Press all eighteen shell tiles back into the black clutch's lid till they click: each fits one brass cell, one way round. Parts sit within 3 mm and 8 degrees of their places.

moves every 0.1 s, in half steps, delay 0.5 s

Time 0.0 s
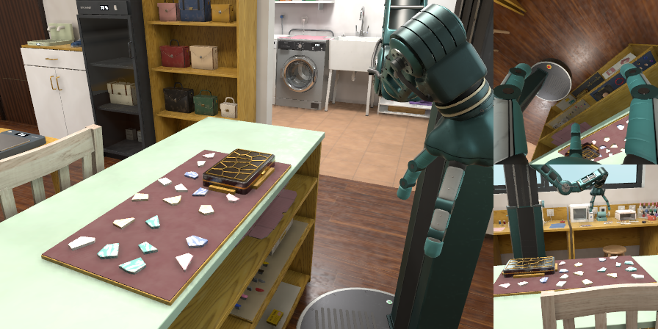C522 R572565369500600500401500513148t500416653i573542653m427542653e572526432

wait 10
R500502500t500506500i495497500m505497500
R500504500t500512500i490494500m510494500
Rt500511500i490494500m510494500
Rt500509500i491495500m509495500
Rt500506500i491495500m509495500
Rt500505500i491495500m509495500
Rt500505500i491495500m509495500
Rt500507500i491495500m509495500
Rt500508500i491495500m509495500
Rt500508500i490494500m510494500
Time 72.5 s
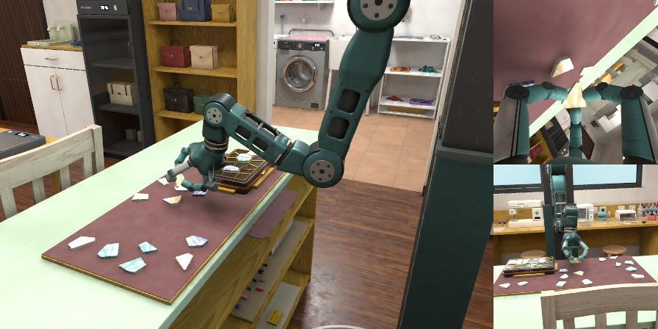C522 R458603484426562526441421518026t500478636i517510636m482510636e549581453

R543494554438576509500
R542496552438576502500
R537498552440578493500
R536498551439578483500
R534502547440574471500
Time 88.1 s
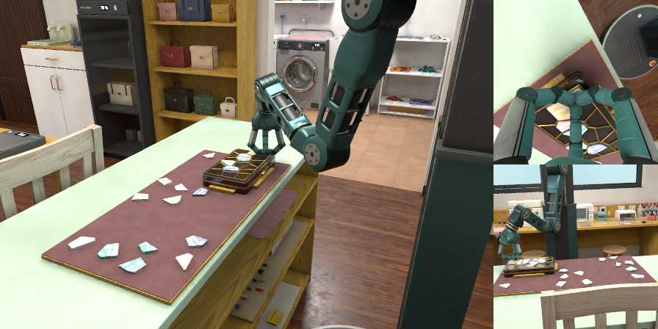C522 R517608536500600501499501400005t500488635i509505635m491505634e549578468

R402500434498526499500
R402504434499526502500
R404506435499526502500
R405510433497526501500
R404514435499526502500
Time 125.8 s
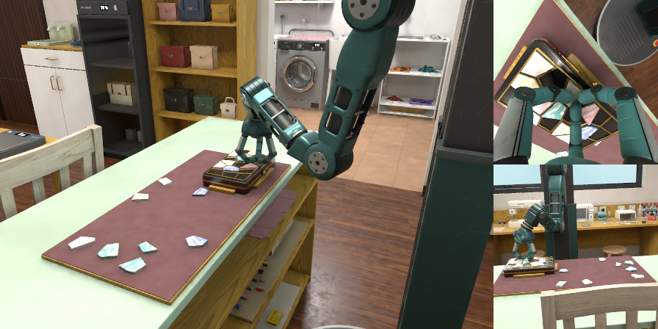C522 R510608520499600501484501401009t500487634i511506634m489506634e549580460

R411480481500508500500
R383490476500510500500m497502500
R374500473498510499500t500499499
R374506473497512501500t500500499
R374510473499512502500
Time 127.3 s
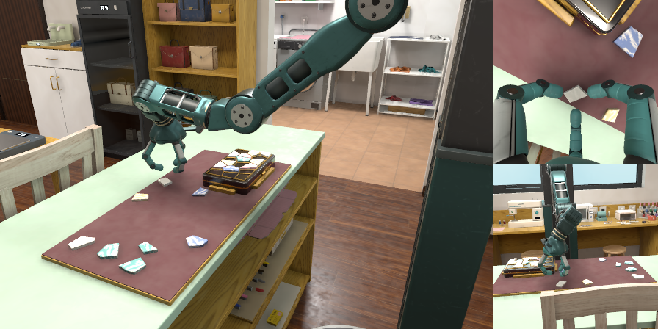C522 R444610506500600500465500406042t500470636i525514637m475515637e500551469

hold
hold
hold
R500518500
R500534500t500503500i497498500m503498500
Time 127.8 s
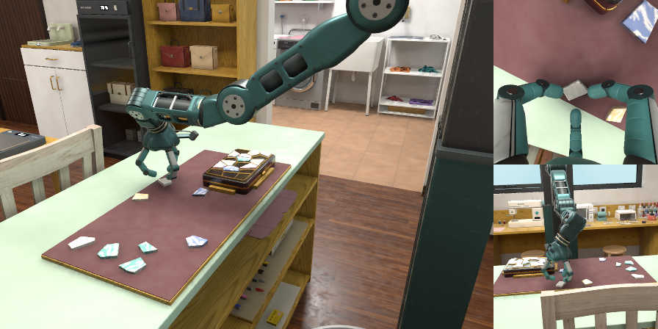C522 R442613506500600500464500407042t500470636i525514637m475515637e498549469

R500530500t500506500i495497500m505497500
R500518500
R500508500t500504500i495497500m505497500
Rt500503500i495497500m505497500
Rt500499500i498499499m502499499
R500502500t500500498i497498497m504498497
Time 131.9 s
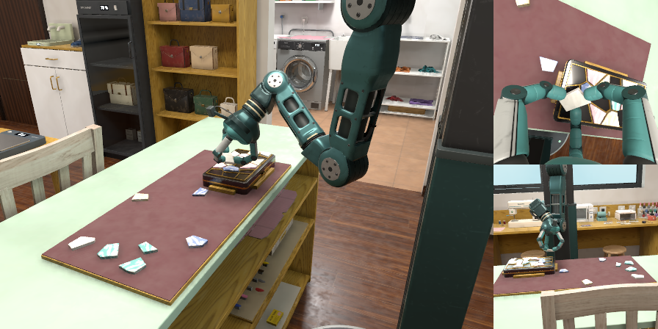C522 R490597498470593522571506571030t500475636i519511636m480511636e555581456

R509518497i498497499m503496498
R503512499501504498500i499498500m502497499
Rt500502499i499498500m502497499
R500502500i499498500m502497499
Ri499498499m502497499
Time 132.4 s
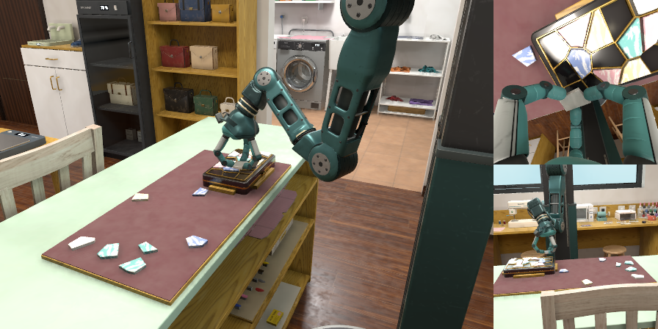C522 R498603497499600500599501516030t500475636i519511636m480512636e553581458

Ri499498499m502497499
Ri499498499m502497499
Ri499498499m502497498
Ri499498499m502497498
Ri499498499m502497498
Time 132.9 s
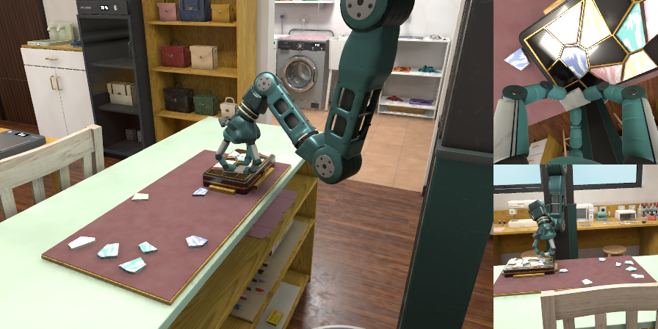C522 R499605497500600500599500514030t500475636i519511637m480512637e554581457

R500504500i499498499m502497499
R502514501500496500500i499498499m502497499
R502520501500494500500i499498499m502497499
R502516501i499498499m502497498
R500510500i499499499m501498499
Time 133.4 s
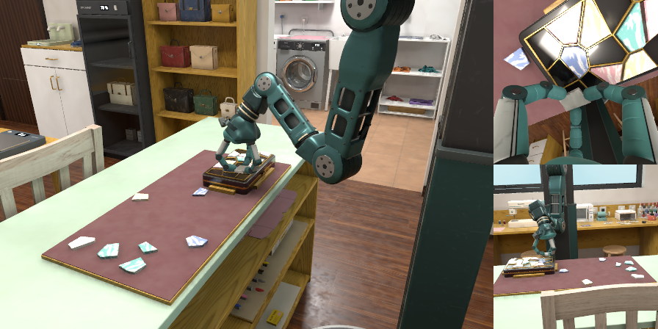C522 R499605497500600500599500514030t500475636i519511637m480512636e554581457

R500506500t500501500i500499500m500499500
Rt500499500i501500500m499500500
Rt500498500i502501500m498501500
R500496500t500497500i502501500m498501500
R500488500t500496500i505503500m496502500
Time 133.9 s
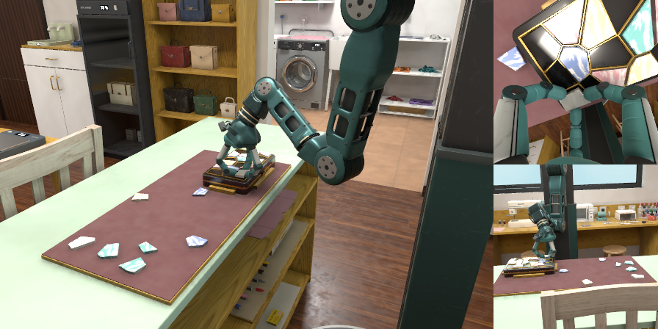C522 R499608497500600500599500517030t500475636i519511636m480512636e555581456

R500482500t500506501i496497500m505497500
R498486496t500513501i494497500m510494500
R496494495t500508500i495497499m506497499
Rt500502498i496498498m503498498
R500502500t500500499i497498500m503498500
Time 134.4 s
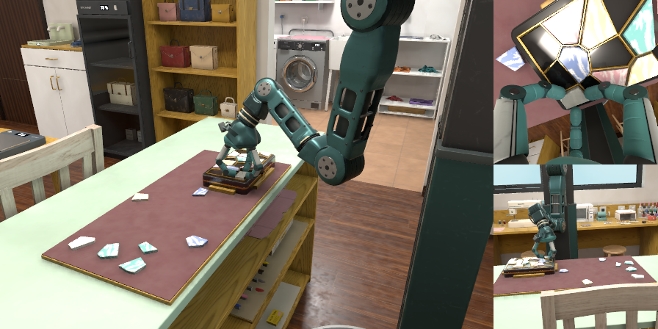C522 R499607497500600500599500517036t500472636i521512637m478513637e555581456

Rt500502500i496498500
R500504500t500503501i497498501
Rt500501500i500500501m500500499
R500502500t500501499i497498499m503498498
R500502500t500501500i499499500m501500500
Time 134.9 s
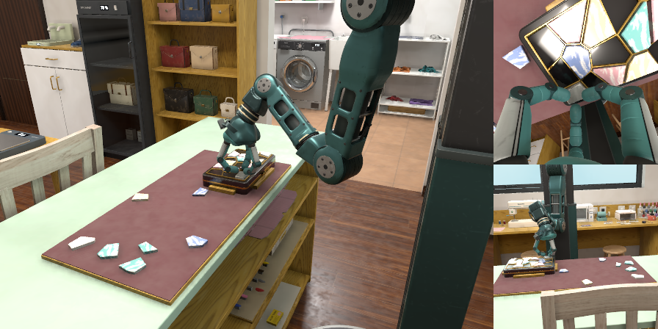C522 R499606496500600500599500517020t500481636i516509636m485509636e554581457

R501506498i498499499m501499500
R501512498t500502499i497498498m503499499
R504516498t500501500i501500500m499500500
R504518498t500501501m499501501
R505522496i502501502
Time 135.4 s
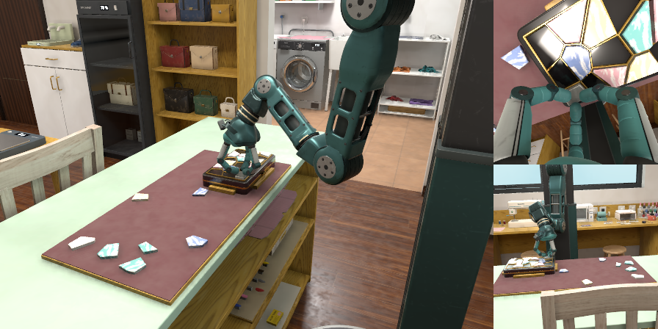C522 R499607496500600500599500517012t500484636i512507636m488507636e554581456

Rt500499501i501500501m499500501
Rt500501500i498499500m502499500
hold
hold
R503498499498500499500t500499501i500500501m500500501
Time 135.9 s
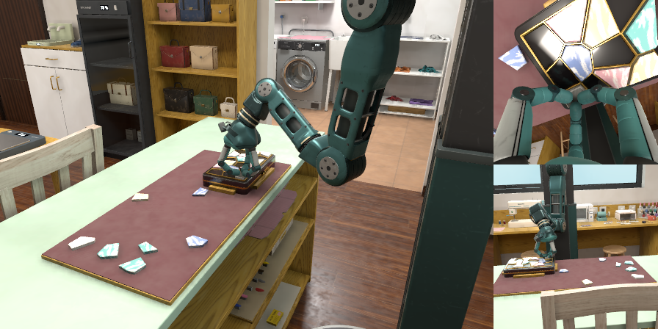C522 R499608496499600501599501517009t500486635i511506634m490506634e556581455

R499480497500500500500t500493503i506504503m493504503
R488470482502498501500t500486503i514508503m485508503
R483470457500496500500t500483503i517510502m483510502
R476478428500494500500
R467488405500490500500
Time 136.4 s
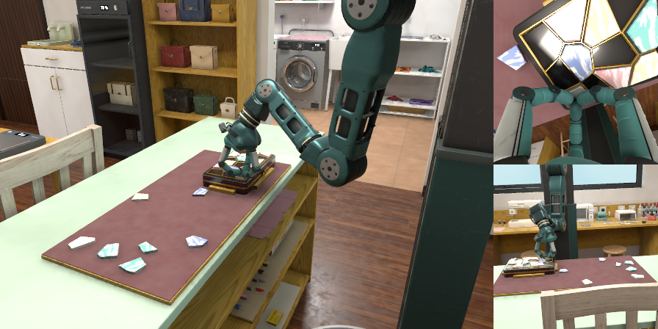C522 R499608496499600500599500517006t500487634i509505634m491505634e556581455

R461496397498490499500
R460502395498490499500t500500499
R461506397497490501500
R464508396497490501500
R462512395499490502500
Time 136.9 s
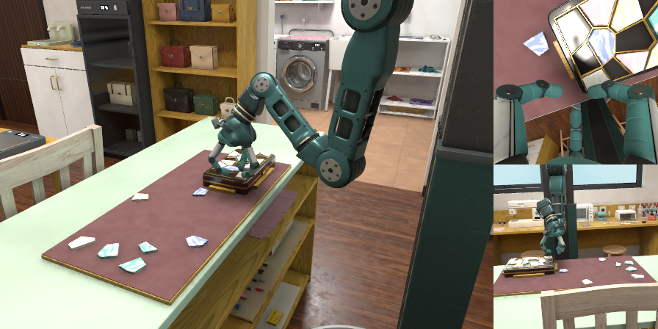C522 R494602481499600501598501522045t500468638i526515636m474515636e556581452

R461516397499490502500
R462522399497490501500
R464526403497490501500
R473528426497492501500
R483528454
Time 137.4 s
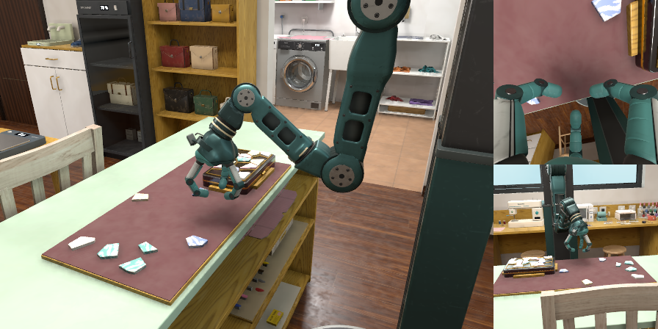C522 R483604452500600501595500531046t500468637i527516636m473516636e555581449

R492524480499498502500
R498516496
hold
hold
R500502500
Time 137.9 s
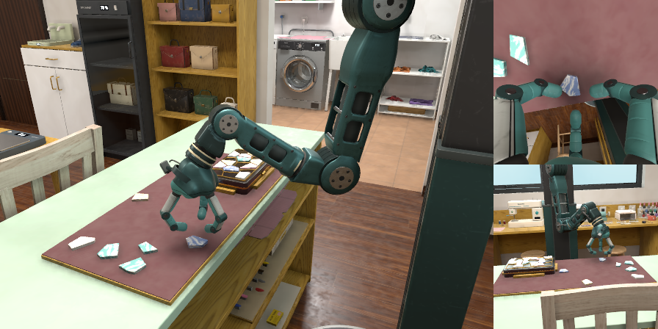C522 R475611430500600500592500538047t500468637i527516636m473516636e550581446

hold
hold
hold
R500516500
R500532500t500502500i498499500m502499500
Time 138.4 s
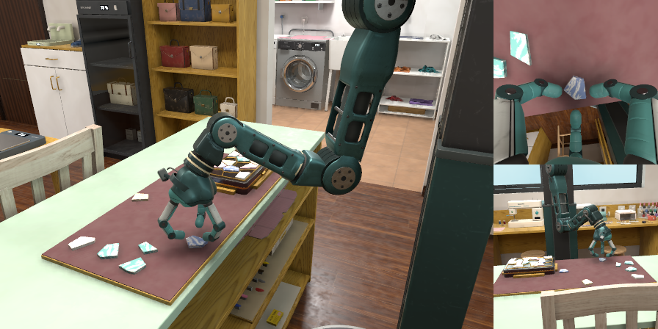C522 R474613430500600500592500539047t500468637i527516636m473516636e551581446

R500530500t500504500i496498500m504498500
R500520500i496498500
Rt500506500i496498500m504498500
R500502500i496498500m504498500
Rt500504500i496498500m504498500
Rt500499499i499499499m501500499
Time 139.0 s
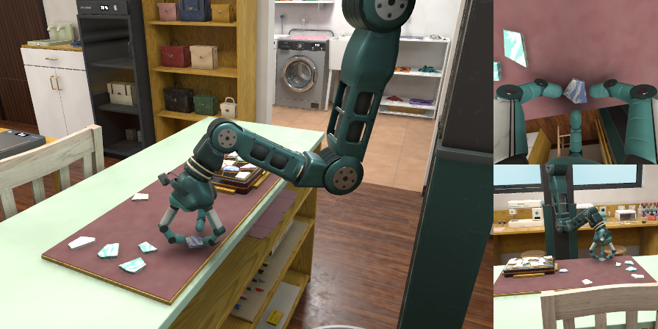C522 R474618430500600500592500539045t500469637i527515636m474515636e553581446

Rt500501498i497498498m503498498
hold
Rt500503499i496498498m504498498
R500490500
R501478503500498500500m503498499
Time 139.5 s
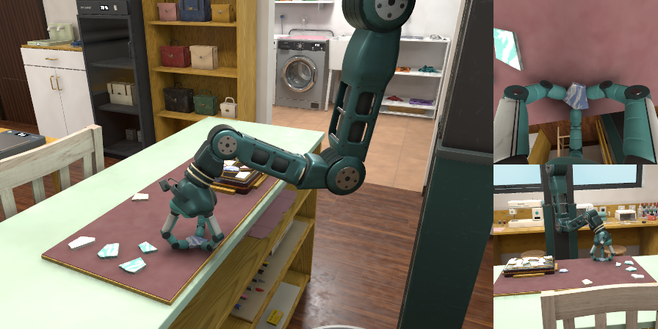C522 R474619430500600500592501539035t500475637i522513637m478513637e553581446

R506468516500482500500t500502499
R513462535500464500500
R520462559501442503500
R526466576503424509500
R531472579508420527500
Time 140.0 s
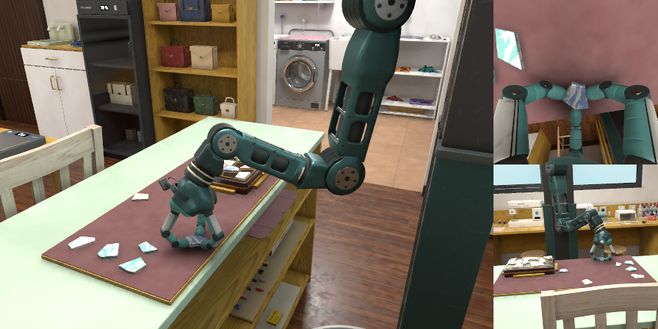C522 R474617430500600500592500539034t500475636i522513636m478512636e552581446

R533478573516424544500
R531484565526432554500
R531488562536438558500
R528488562548442554500
R526488566562446547500
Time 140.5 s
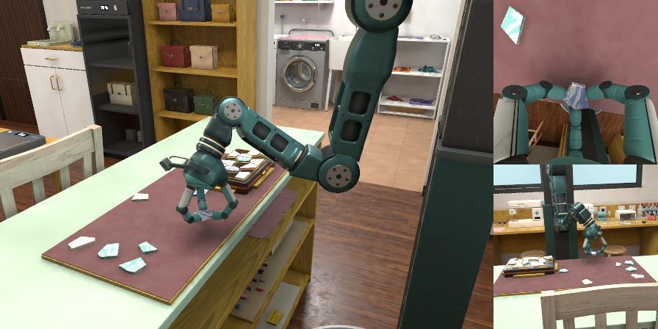C522 R480608446488599501556506583034t500475636i522513636m478513636e554581449

R526490568574448530500
R528490570582452514500
R527490571585456499500
R527490574585460485500
R526490576584464472500
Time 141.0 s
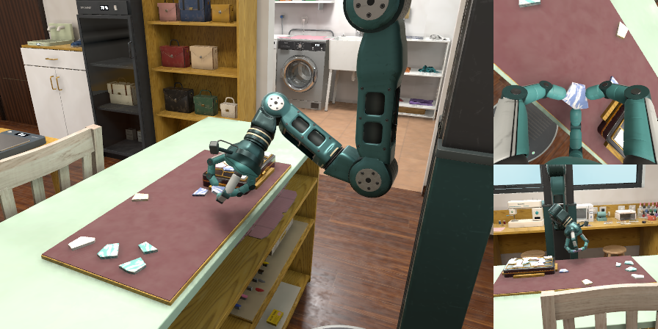C522 R487603464438577514500482598034t500475636i522513636m478513636e573581440

R525490577582466464500
R525490577578466456500
R525490577574466448500
R525492577566464441500i497497498m503497498
R524492579558462435500
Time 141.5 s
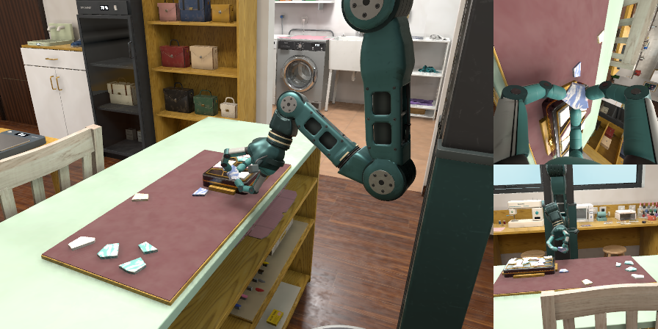C522 R494600484429560537461423551034t500475636i522513636m478512636e576580437

R523494581545458429500
R522496578531454422500
R521498577511450420500
R518502573491448421500
R515506568470448427500
